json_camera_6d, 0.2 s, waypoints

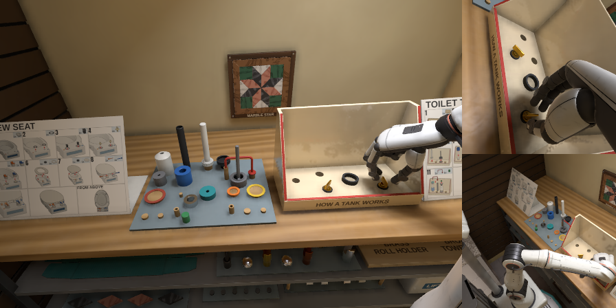R 462 64 689, 17 73 66, -77 -32 55, 25, tips 21 43 177, 34 90 178, 9 89 178, -15 57 94, -30 56 84. Base. Camera 531, -5 -84 -54
{"arm": {"position": [0.462, 0.064, 0.689], "rotation": [-0.611, 0.604, -0.511, -0.773, -0.317, 0.549], "gripper": 0.025, "thumb": [0.021, 0.043, 0.177], "index": [0.034, 0.090, 0.178], "middle": [0.009, 0.089, 0.178], "ring": [-0.015, 0.057, 0.094], "little": [-0.030, 0.056, 0.084]}, "base": [0.000, 0.000, 0.000]}

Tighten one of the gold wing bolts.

{"arm": {"position": [0.462, 0.075, 0.696], "rotation": [-0.611, 0.605, -0.511, -0.773, -0.317, 0.549], "gripper": 0.025, "thumb": [0.021, 0.043, 0.177], "index": [0.034, 0.089, 0.178], "middle": [0.009, 0.089, 0.177], "ring": [-0.015, 0.057, 0.094], "little": [-0.030, 0.056, 0.084]}, "base": [0.000, 0.000, 0.000]}
